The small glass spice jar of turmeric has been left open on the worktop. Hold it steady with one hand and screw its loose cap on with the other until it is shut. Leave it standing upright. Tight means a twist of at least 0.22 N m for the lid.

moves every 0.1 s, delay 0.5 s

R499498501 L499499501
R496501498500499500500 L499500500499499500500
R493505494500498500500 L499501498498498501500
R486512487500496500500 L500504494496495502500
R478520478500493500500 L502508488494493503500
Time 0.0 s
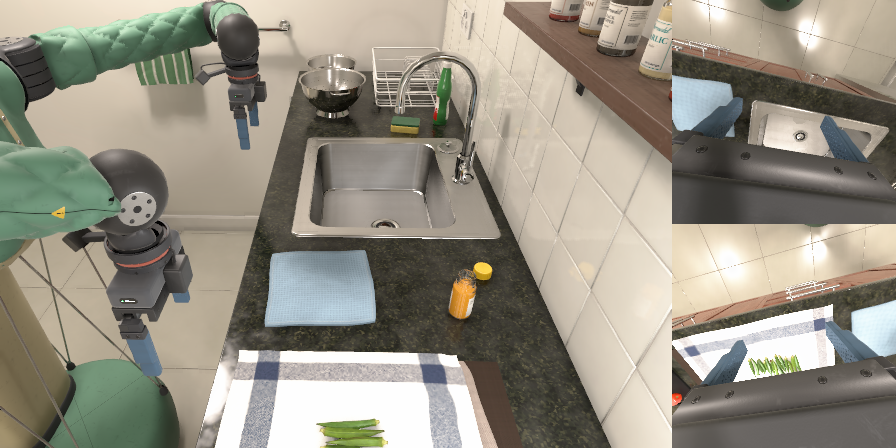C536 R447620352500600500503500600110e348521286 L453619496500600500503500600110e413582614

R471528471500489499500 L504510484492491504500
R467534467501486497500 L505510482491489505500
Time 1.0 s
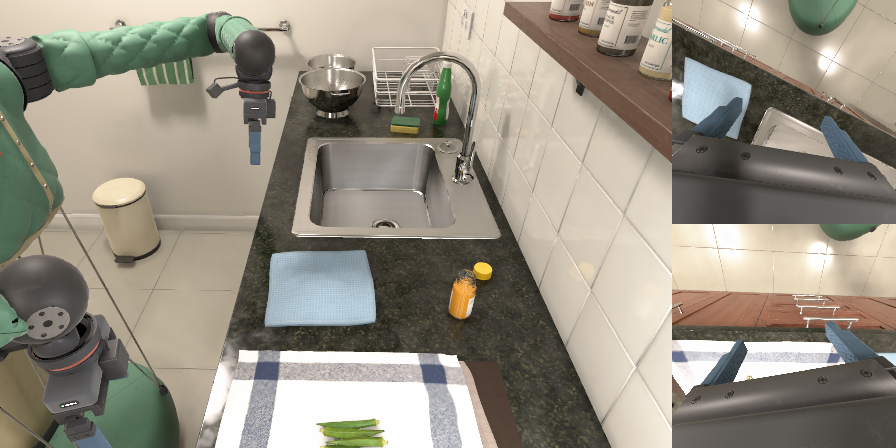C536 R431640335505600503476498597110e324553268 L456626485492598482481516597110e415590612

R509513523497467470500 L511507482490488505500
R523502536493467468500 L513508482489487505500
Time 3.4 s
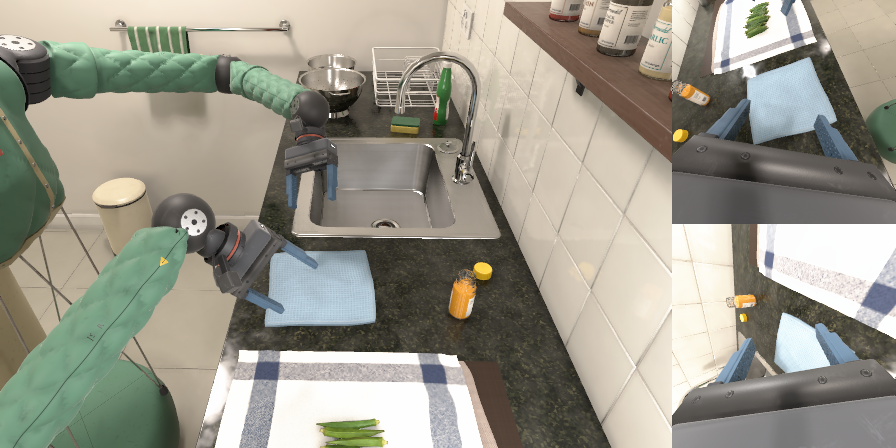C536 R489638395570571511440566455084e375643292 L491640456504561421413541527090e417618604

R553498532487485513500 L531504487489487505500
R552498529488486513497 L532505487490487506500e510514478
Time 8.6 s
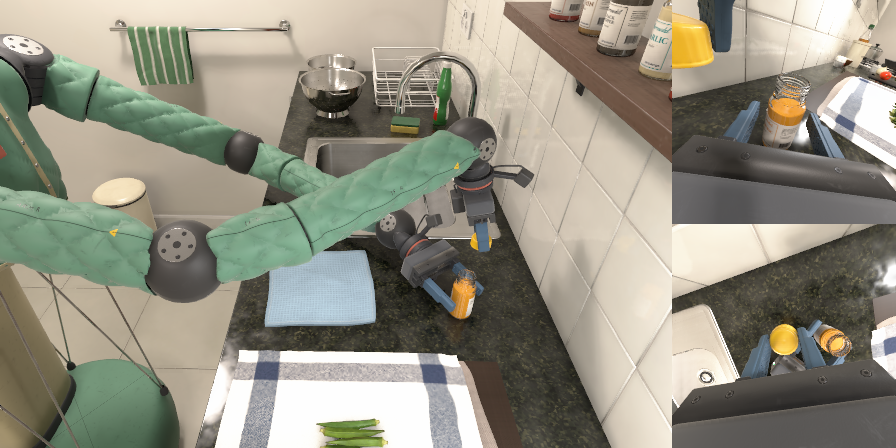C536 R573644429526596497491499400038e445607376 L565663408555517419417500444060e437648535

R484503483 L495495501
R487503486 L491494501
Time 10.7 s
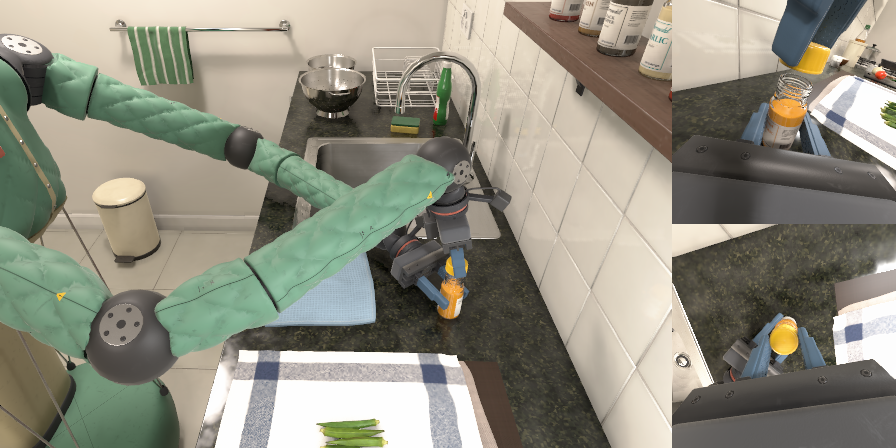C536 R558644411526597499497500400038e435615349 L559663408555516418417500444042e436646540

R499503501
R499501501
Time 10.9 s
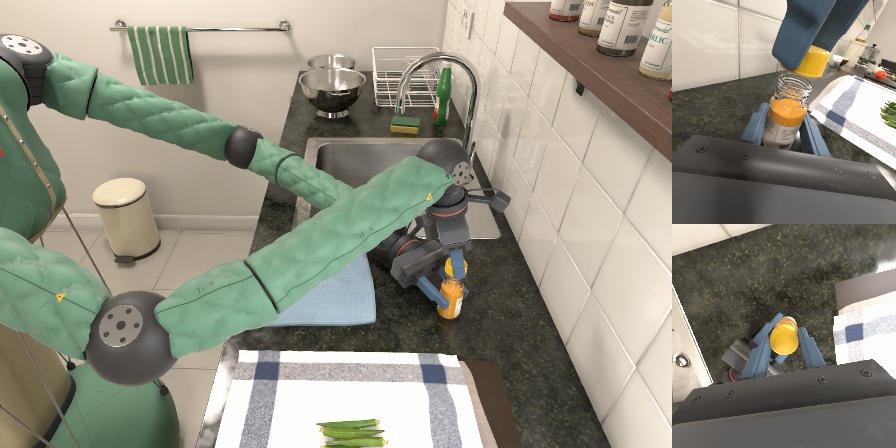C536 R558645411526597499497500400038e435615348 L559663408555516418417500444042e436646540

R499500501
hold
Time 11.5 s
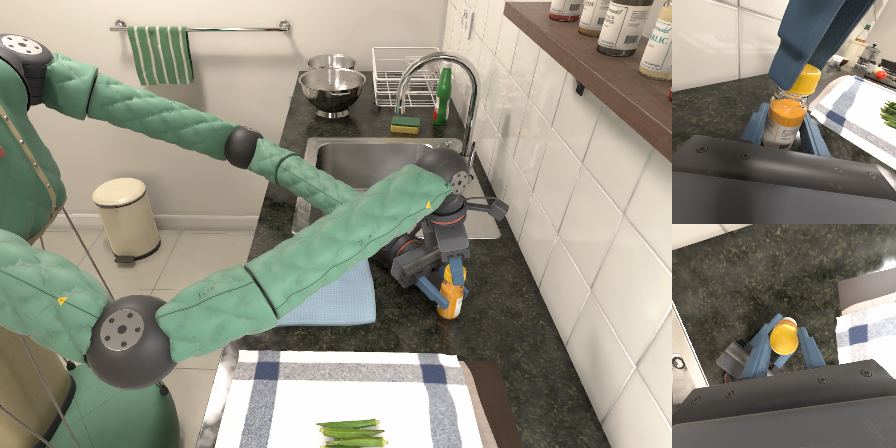C536 R558648411525597499497500400038e435617348 L559663408555517418417500444042e436646540

R498505501500512500500
R499501501500522500500
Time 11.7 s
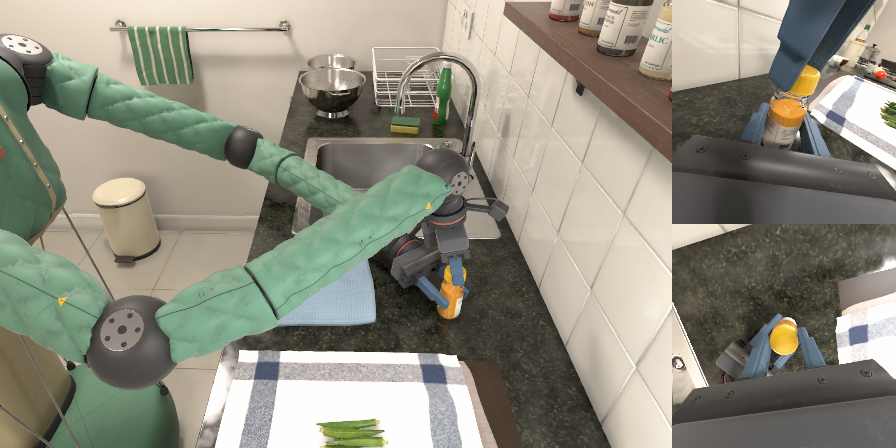C536 R558649411526597499497500400038e435617348 L559663408555517418417500444042e436646540

R499501501500533500500
R498501500500543500500
R498501500500549500500 L497500501501500500500
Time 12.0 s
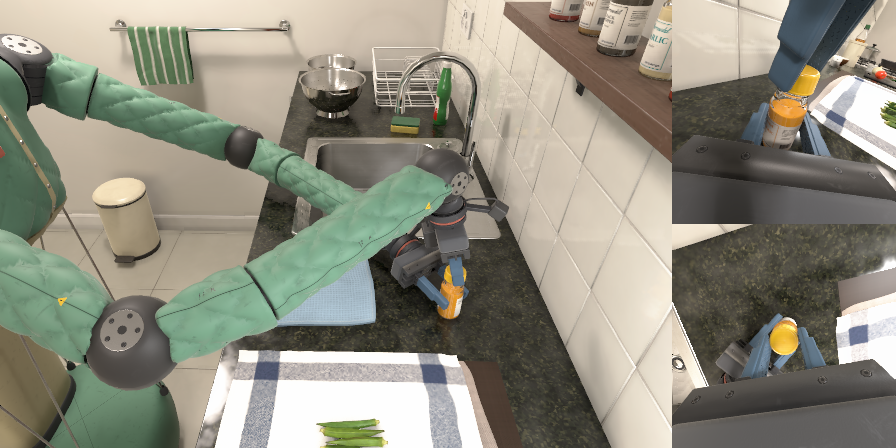C536 R558649411526597499497500400038e435617348 L559663408555517418417500444042e436646540

R498501501500550500500
R498501501500550500500
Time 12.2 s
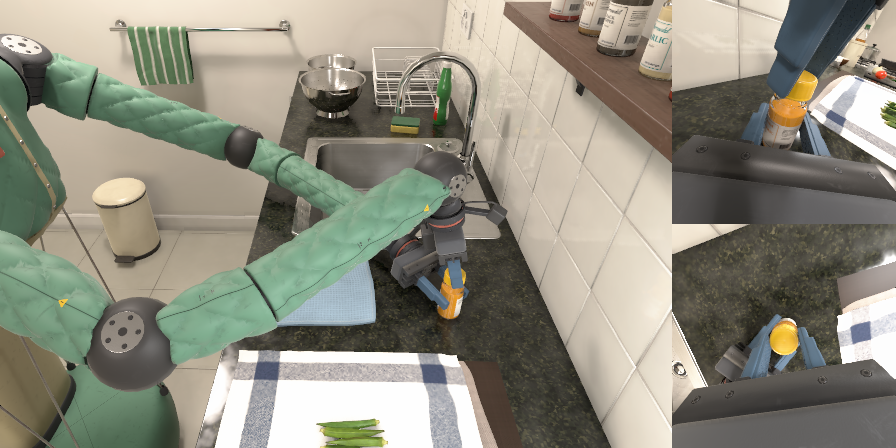C536 R558650411526596497489500401038e435618349 L559663408555516418417500444042e436647540

R498501500500550500500
R498501500500550500500e512491544
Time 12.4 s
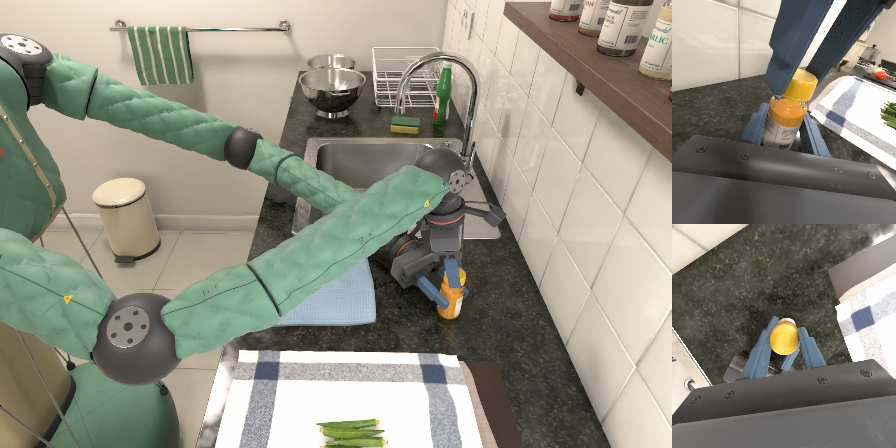C536 R558650411525596491467500405038e436618352 L559663408555516418417500444042e436647540

R498501500500549499500
R497501500500549499500
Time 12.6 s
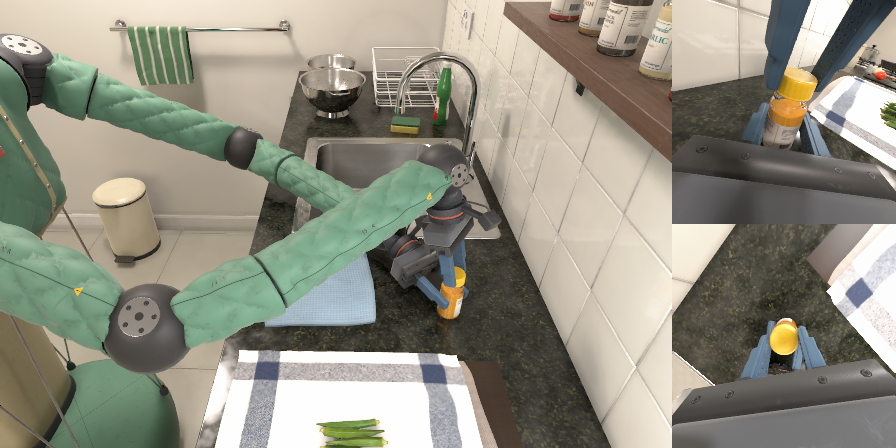C536 R558650410520597483437500422038e438618357 L559663408555516418417500444042e436647540

R497501501500549499500
R497501501500549500500
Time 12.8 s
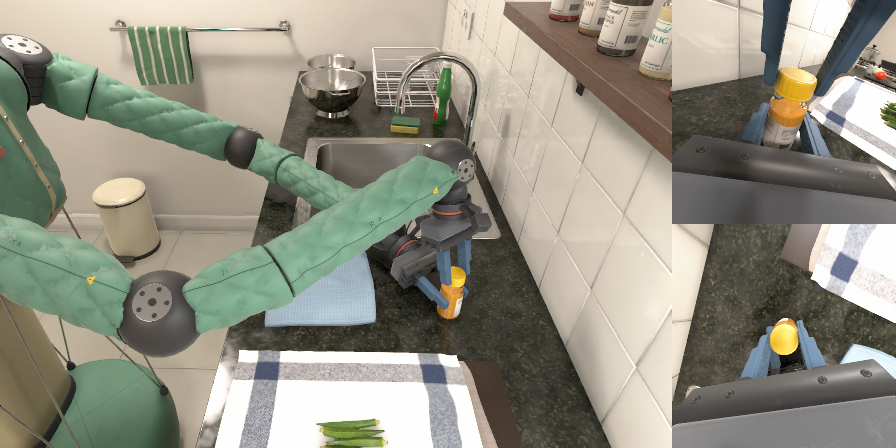C536 R558650410513597477414500450038e440618363 L559663408555516418417499444042e436647540

R496501501500549500500
R496501502500549499500
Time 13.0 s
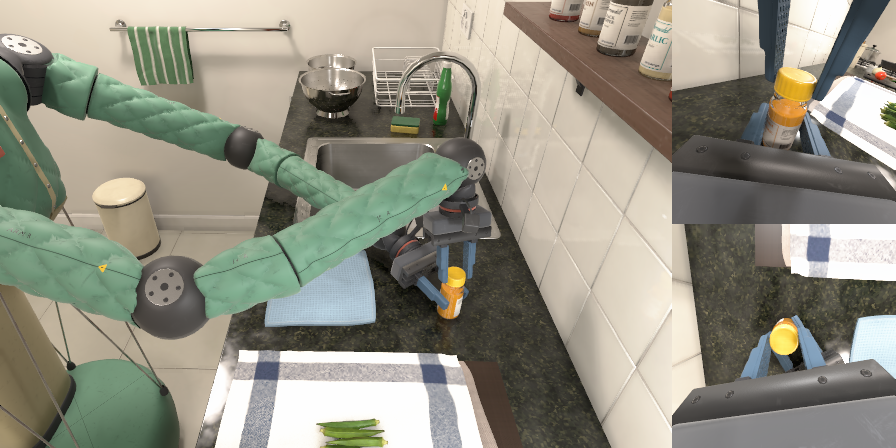C536 R557651410504597474401500485038e442617370 L559663408555516418417499444042e436647540

R496501502500549499500
R495501502500549500500
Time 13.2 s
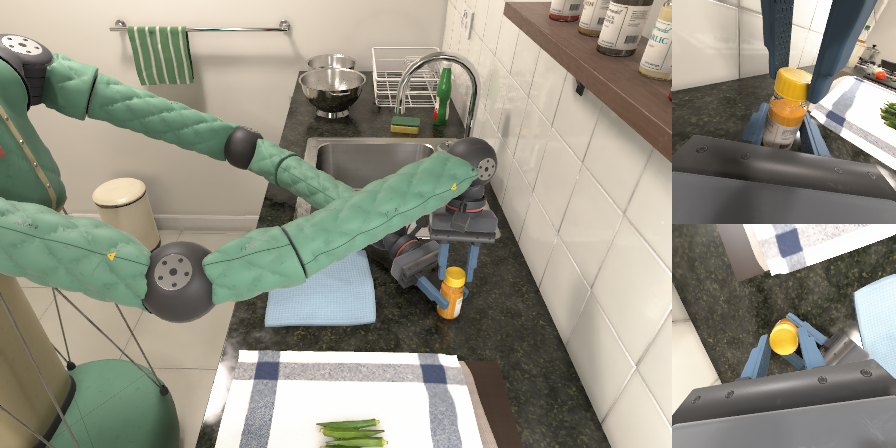C536 R557651410495597475402500520038e443616376 L559663408555516418417499444042e436647540

R495501502500550500500
R496501502500550500500e503487512
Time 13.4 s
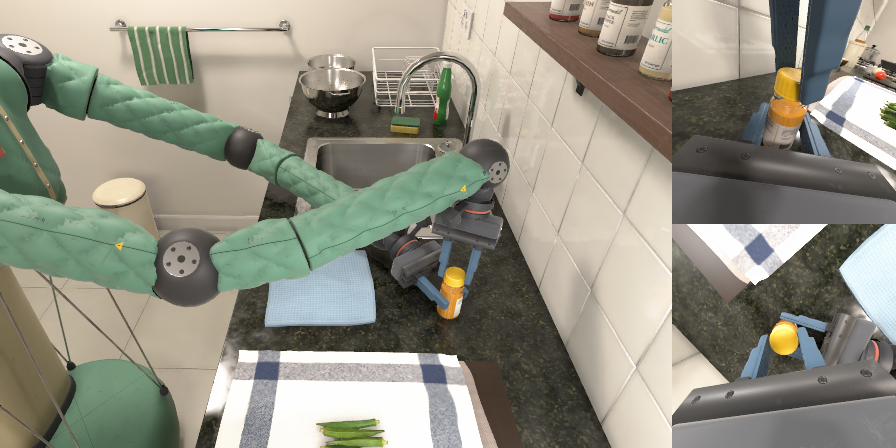C536 R557651410486596478415500553038e445614382 L559663408555516418417499444042e436647540

R496501502500549500500e501495504
R497501502500548500500e499503501
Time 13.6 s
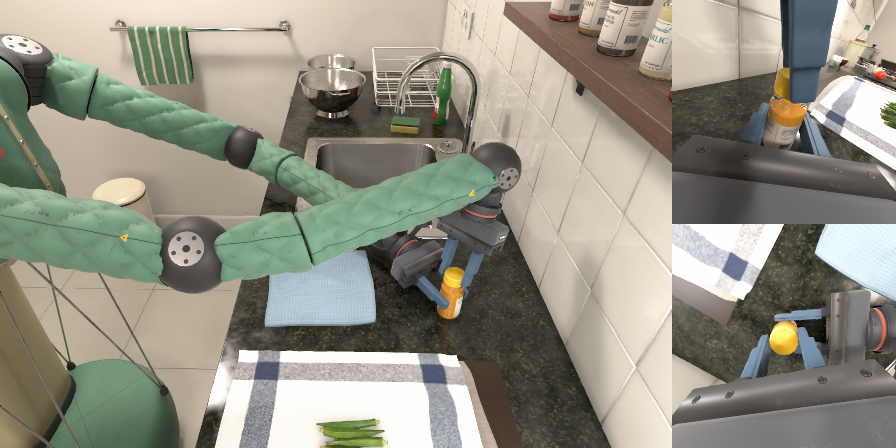C536 R557651410479597484440500580038e445612386 L559663408555516418417500444042e436647540

R498501502500550500500
R499501502500549500500
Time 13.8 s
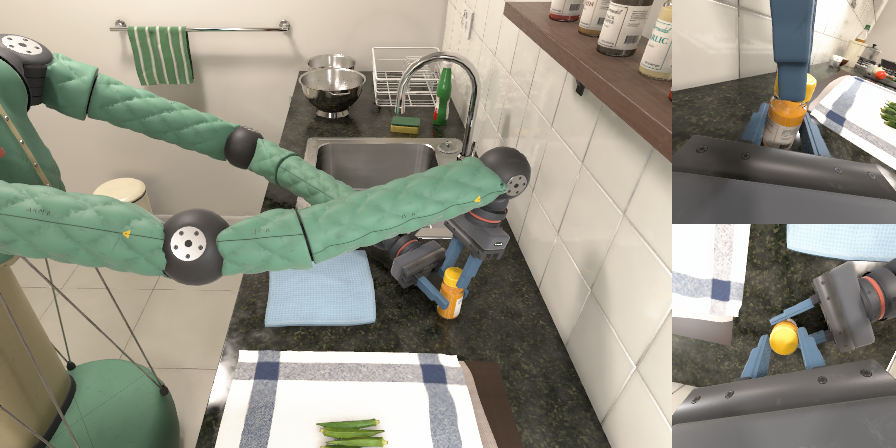C536 R557651411475597493471500596038e446611389 L559663408555517418417500444042e436646540

R499501502500550500500
R499501502500550500500
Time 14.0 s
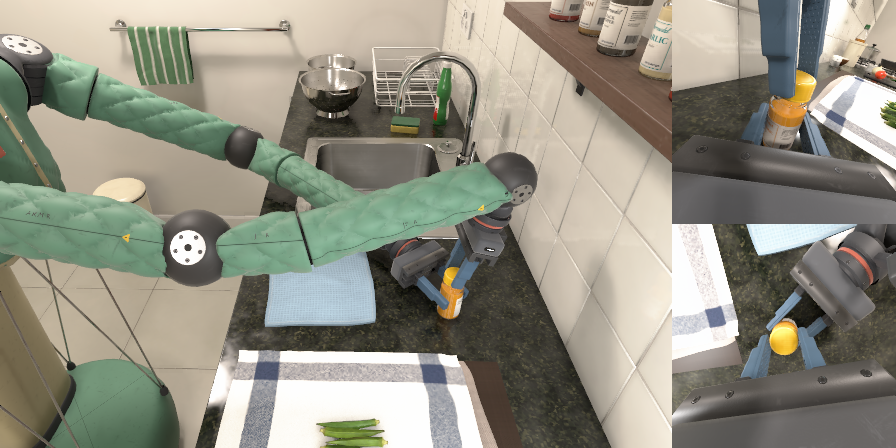C536 R557651411474597500498500600038e445611388 L559663408555517418417500444042e436646540

R499501501500550500500e492523496
R499501501500549500500
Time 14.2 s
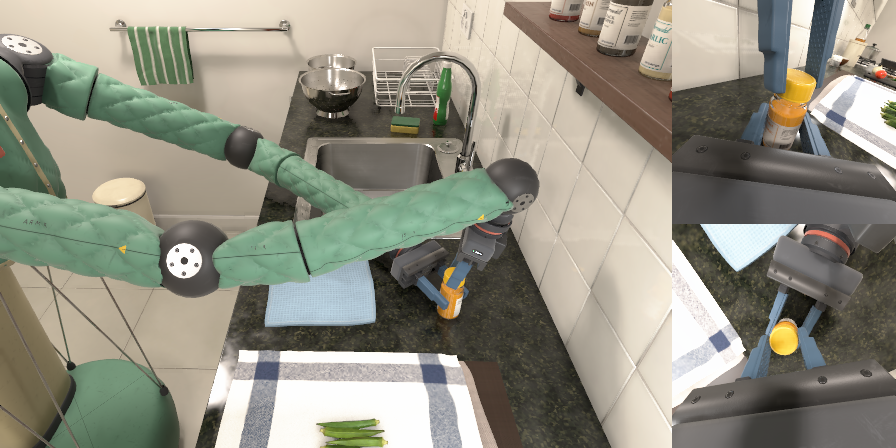C536 R557651411476597511541500591038e444615385 L559663408555517418417500444042e436646540

R500501501500548500500
R499501502500543500500
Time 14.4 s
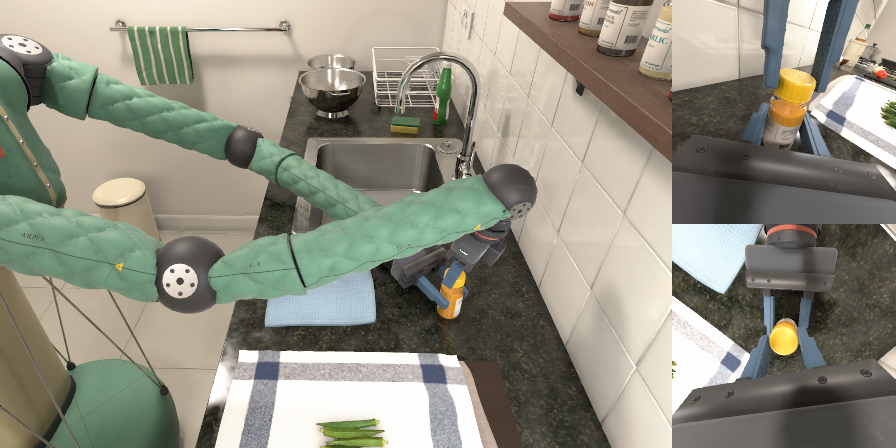C536 R557651411480597517564500577038e443621382 L559663408555517418417500444042e436646540

R499501502500537500500
R499501501500527500500 L498499502
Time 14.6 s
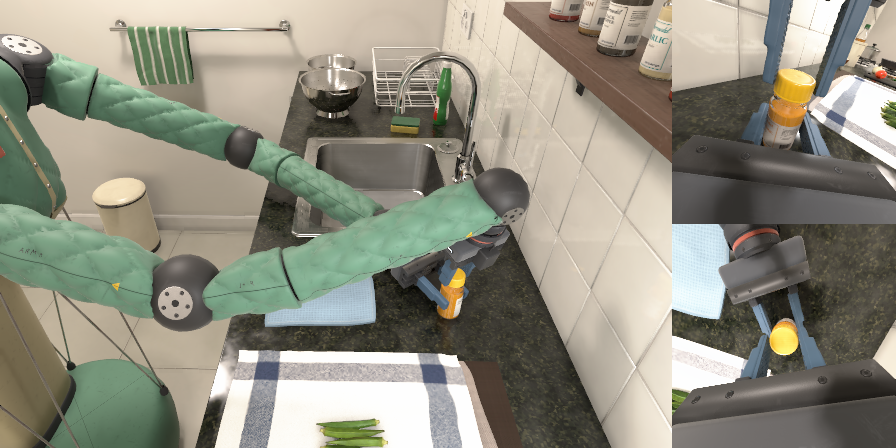C536 R557651411490597524591500541038e440628379 L559663408555517418417500444042e436646540

R500501501500518500504
R500501500500509500500
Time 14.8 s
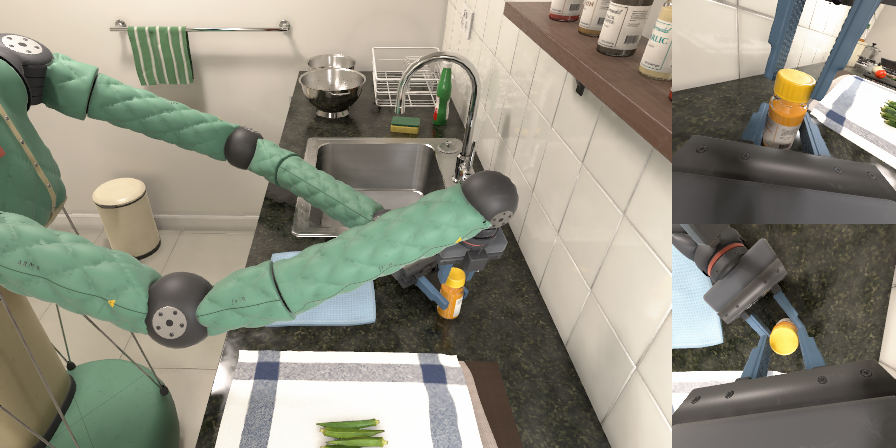C536 R557651411499597526600500507038e438635377 L559663408555517418417500444041e436647540

L499499500
hold
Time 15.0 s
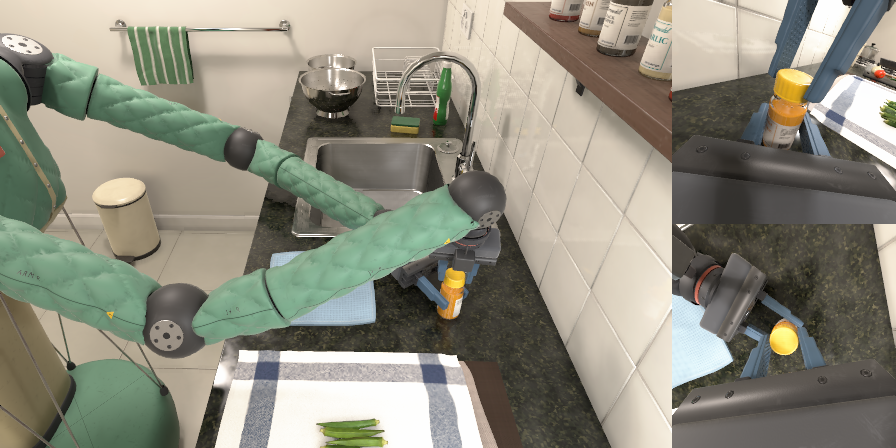C536 R557651411505597526598500483038e435640378 L559663408555517418417500445041e436647540

R499501500500502500500
hold
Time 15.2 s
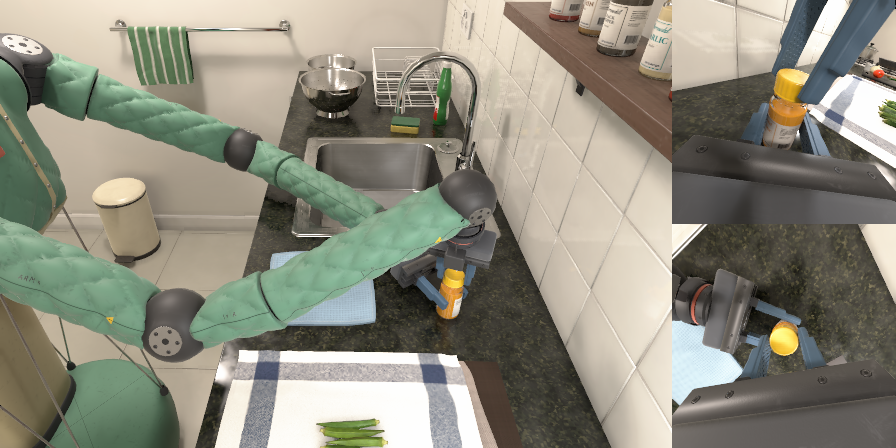C536 R557651411511597523591500457039e434644378 L559663408554517417416500445041e436648539

hold
R499501500500502500516 L499499501500498500518
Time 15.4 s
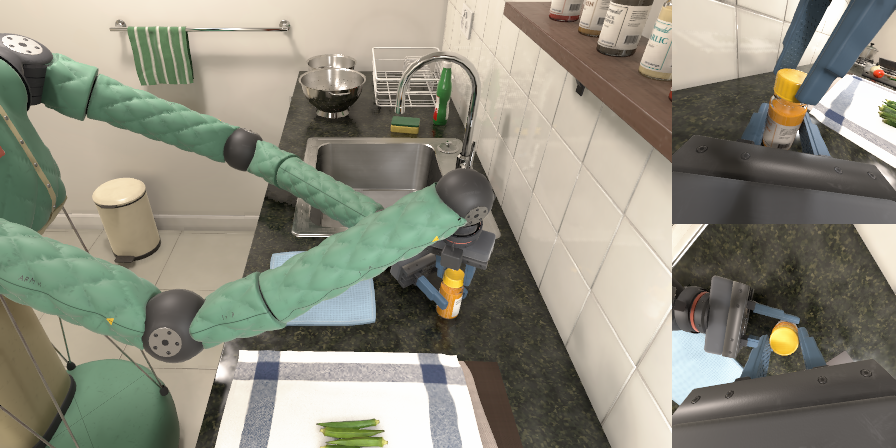C536 R557651411513597523588500452038e434644379 L559663408554517418416500445041e436648539

hold
hold
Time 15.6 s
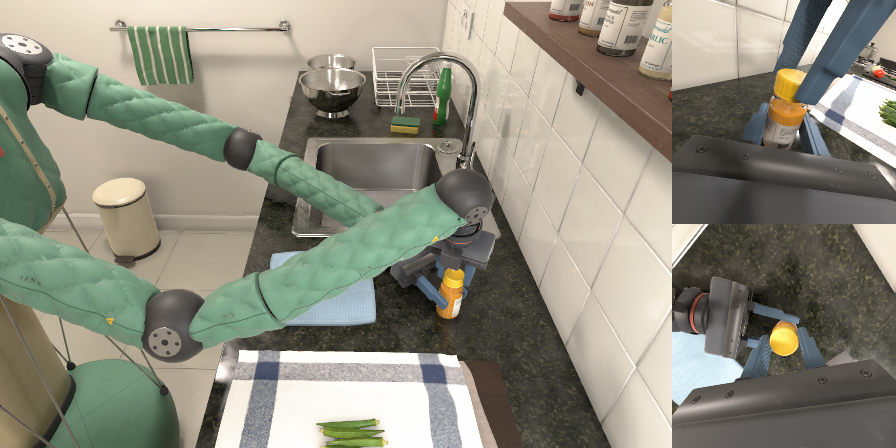C536 R557651411513597523588500452038e434644379 L559663408554517418416500445041e436647539

hold
hold
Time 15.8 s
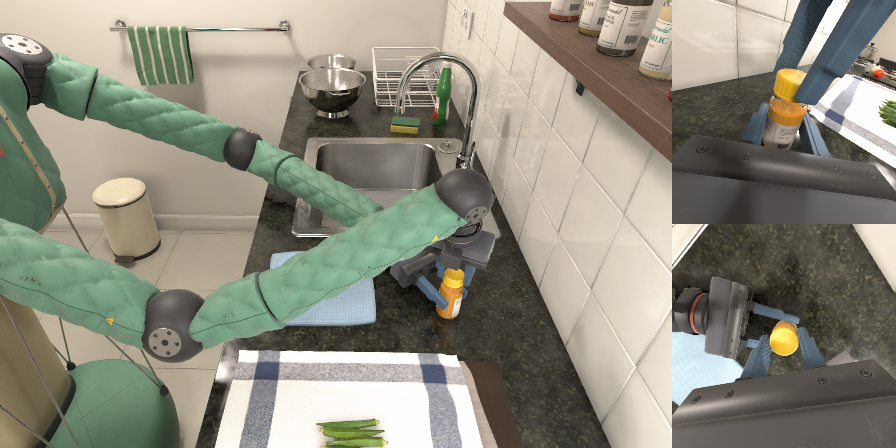C536 R557651411513597523587500451038e434645379 L559663408554517418416500445041e436648539

hold
hold
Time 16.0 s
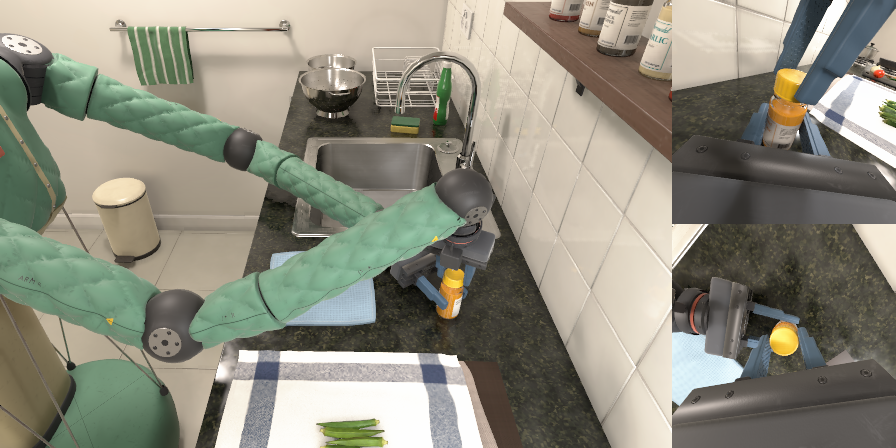C536 R557651411513597523587500451044e434645379 L559663408554517418417500445041e436648539

L497495500
R498494501500500500512 L496495502501500500513
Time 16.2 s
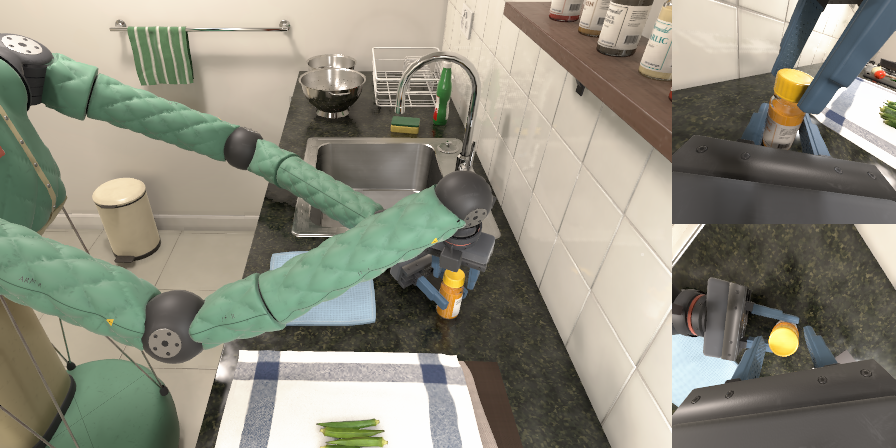C536 R557652411513597522587500450054e434645379 L559663408555517418417500444041e436647540

R498490501 L494495505
R497483501 L490493511
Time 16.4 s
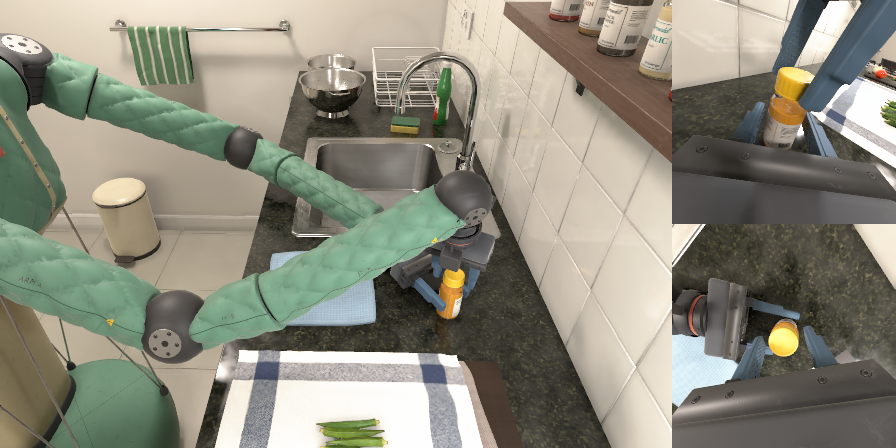C536 R557652411513597522587500450054e434645379 L559663408555517418417500444053e436647540

R494476501 L485491517
R488471501e505488498 L482487523
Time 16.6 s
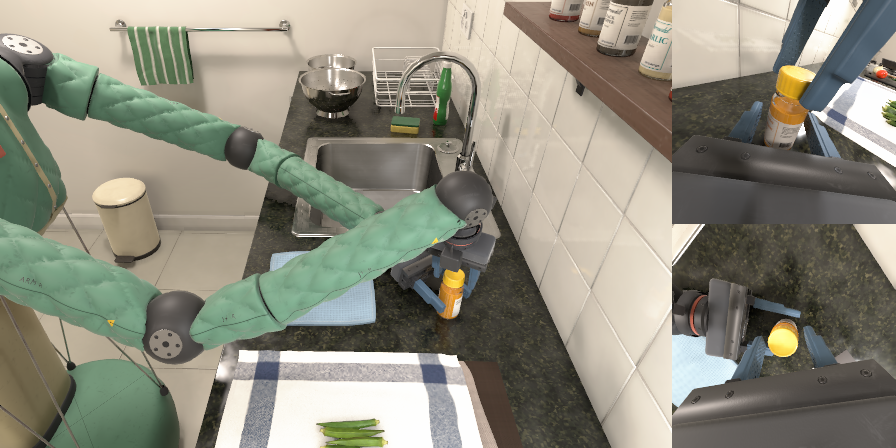C536 R558652411513597522587500450054e433645379 L559664408555517418417500444059e436647540

R480470500 L478485526e495495529
R474475499 L478482526e495492529
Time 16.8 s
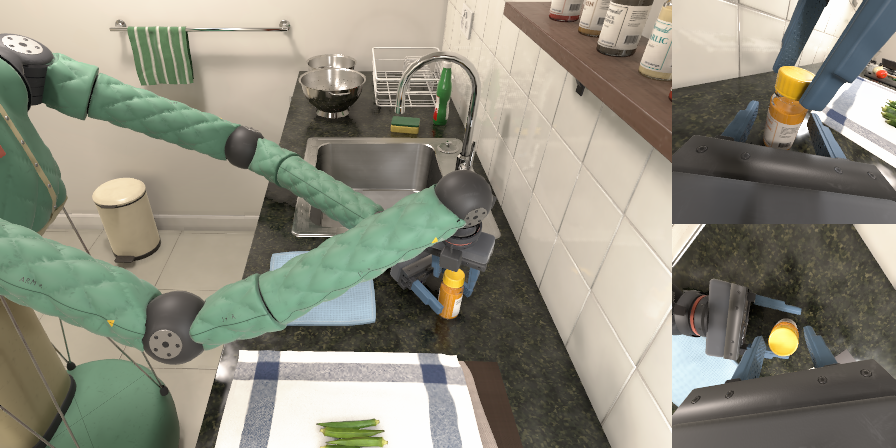C536 R557651411513597522587500450054e434645379 L559664408555517418417500444072e436646541

R472483500 L479482522500500500500e496491524
R475490499 L482483516e497492517
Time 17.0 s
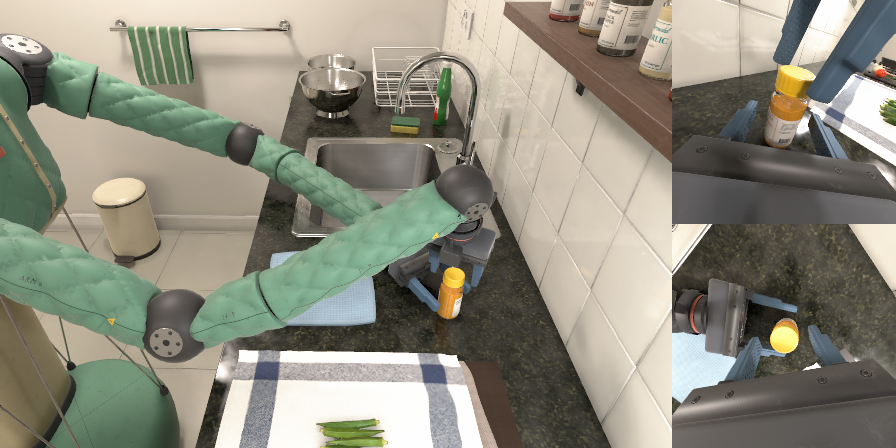C536 R557649411513597523587500450066e434644379 L558663409555517418417500444072e436644544

R483495499 L486488508500501500500e498498508
R490498499 L490492503e499502501
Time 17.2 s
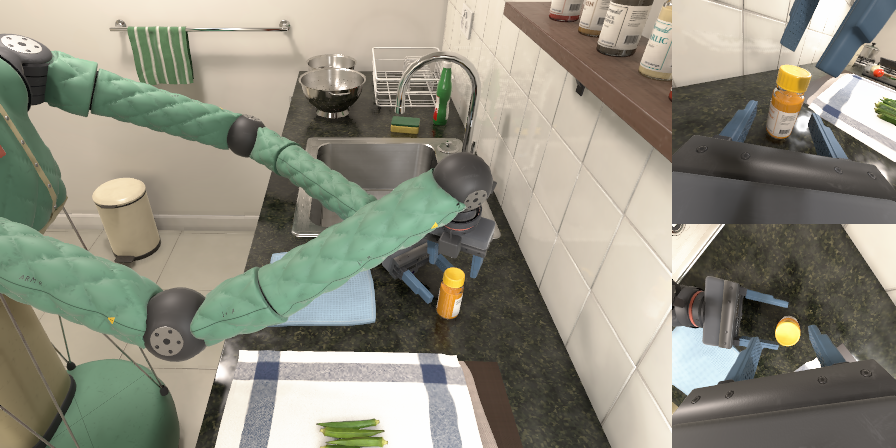C536 R555643411513597523586500450066e434643378 L555662415555517418417500444072e436641552

L492495500e499507496
Le497515493
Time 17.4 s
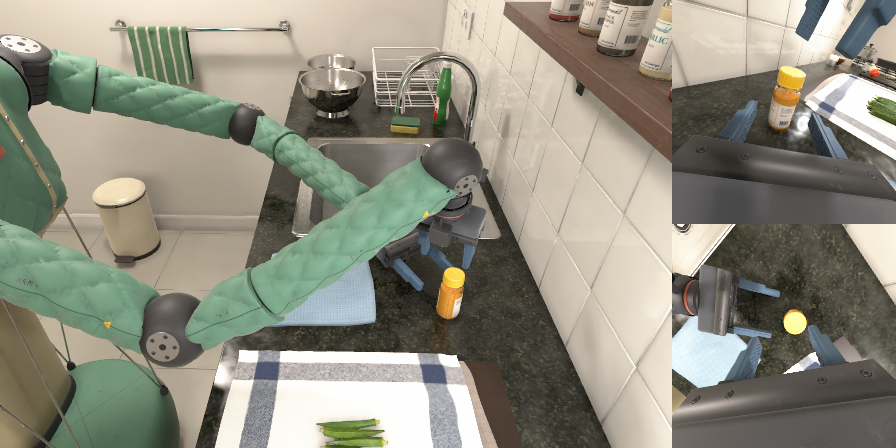C536 R550637411514597522586499450066e433645376 L551659421555517418417500444072e436636560

Le498516491
L495496498e498516491
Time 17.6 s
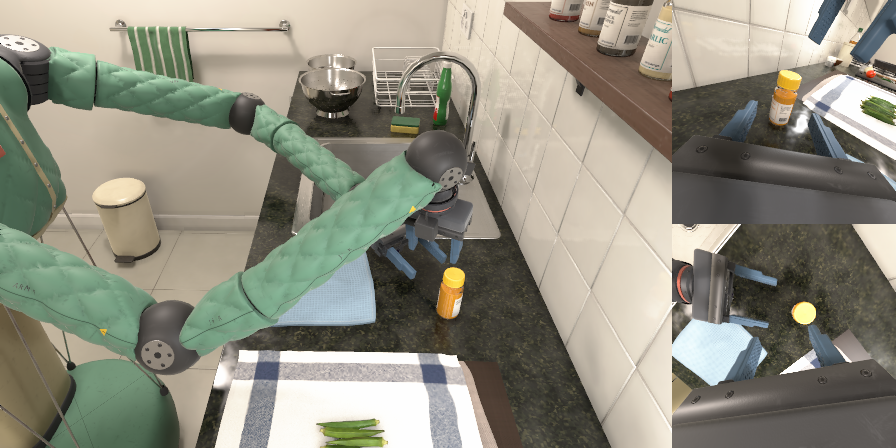C536 R545635411514597522586499450066e431648375 L548655425555517418417500444072e435632566

Le498516491
R499498500 Le498516491
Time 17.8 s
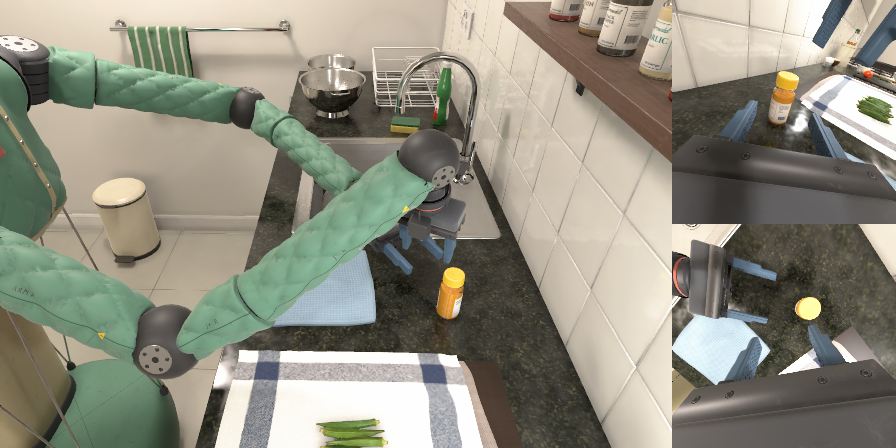C536 R543635411513597522586500450066e431649374 L547655426554517418417500445072e436629568

Le498515491
Le498516491
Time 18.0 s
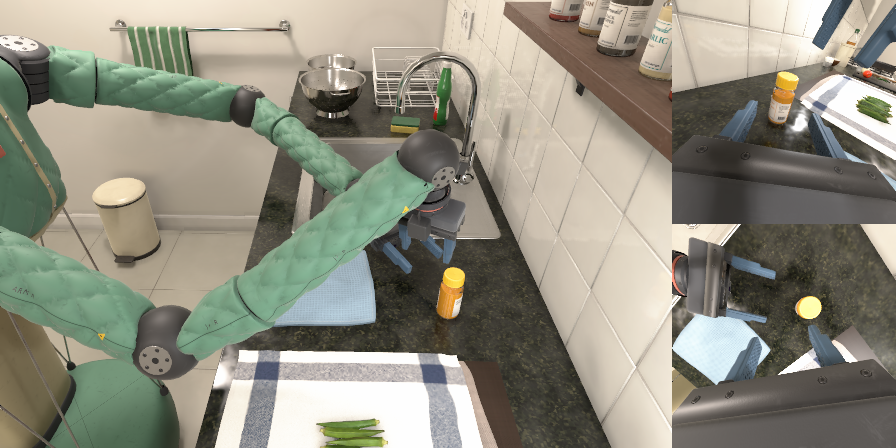C536 R543635411513597522586500450066e431649374 L547655426554517418416500445072e436628569

Le497516492
Le497516492
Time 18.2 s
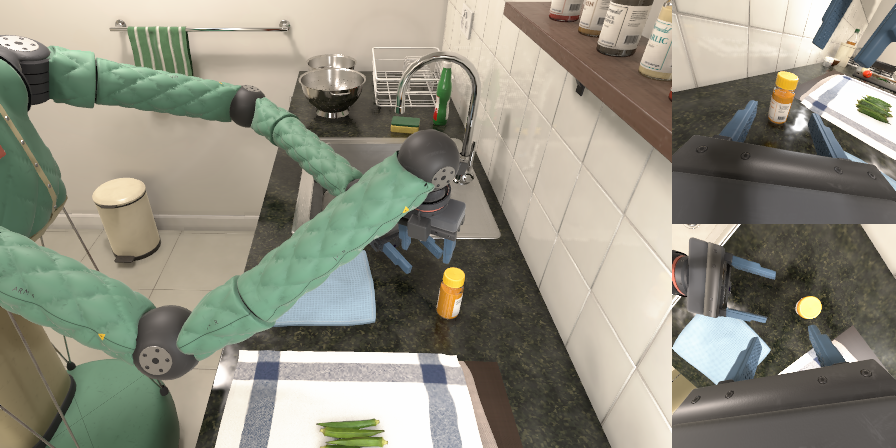C536 R542635411513597522587500450066e431649374 L547654426554517418416500445072e436628569

R499498499 Le498515491
Le497516492
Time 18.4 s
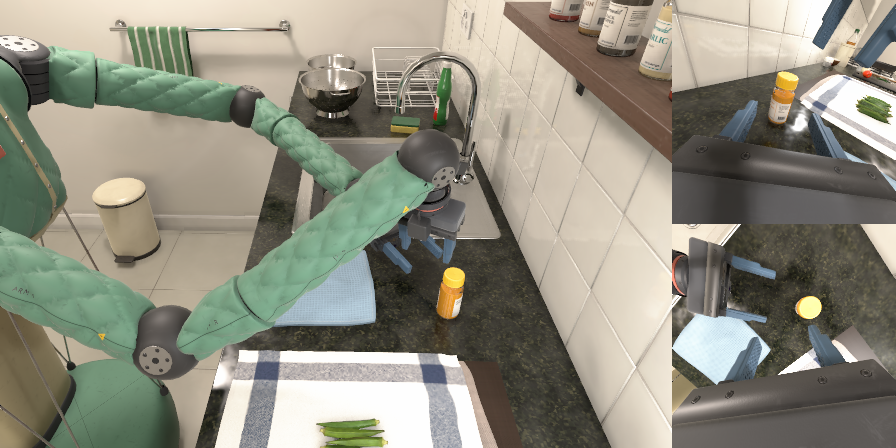C536 R543635411513597522586500450066e431649374 L547655426554517418416500445072e436628569

Le497516492
Le498514492
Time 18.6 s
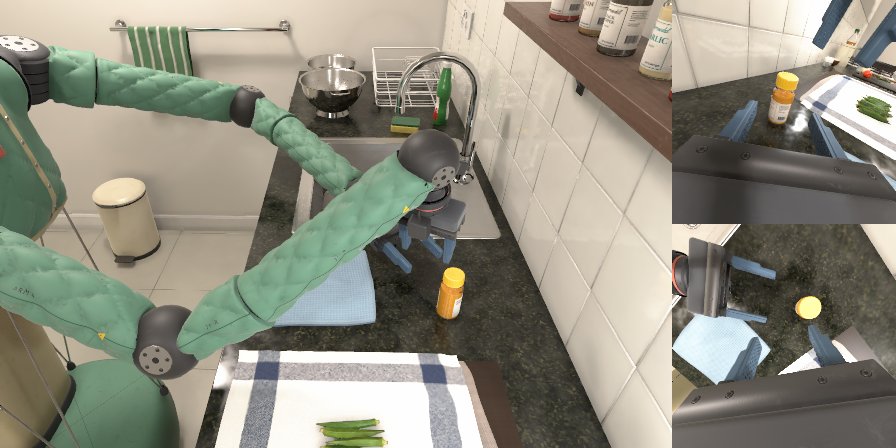C536 R543635411513597522587500450066e431649374 L547654426554517418416500445072e436628568

Le497516492
hold
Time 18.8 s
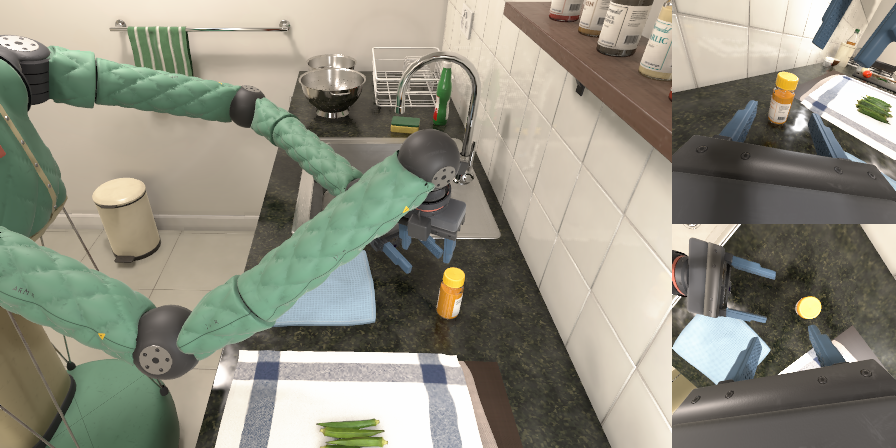C536 R543635411513597522587500450066e431649374 L547654426554517418416500445072e436629568

hold
hold
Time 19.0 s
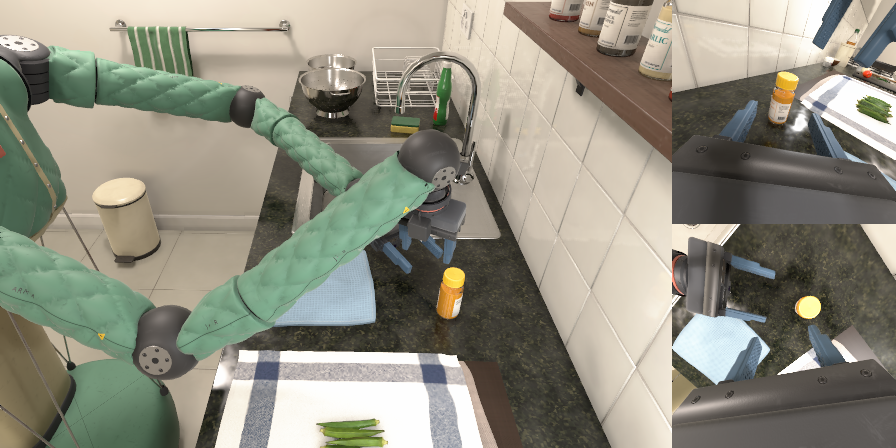C536 R543635410513597522587500450066e431649374 L547655426554517418416500445072e436629568

hold
hold
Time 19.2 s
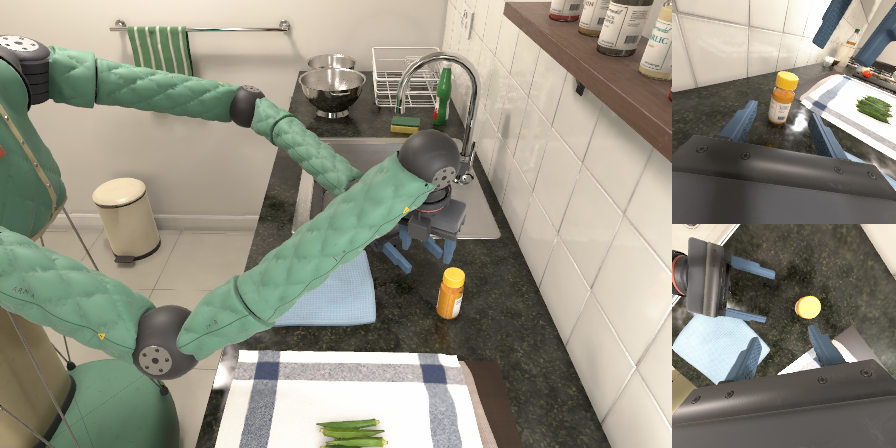C536 R543635410513597522587500450066e431649374 L547655426554517418416500445072e436628568

hold
hold
